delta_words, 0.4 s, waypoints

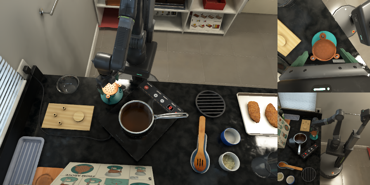R -142 891 506, 0 100 0, 64 0 77, 110. Base. Camera 1010, 2 89 46, 100 -3 0

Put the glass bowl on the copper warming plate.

R left 68 up 34 near 5 tipaway 3 ccw 1 tipright 2 B500500500
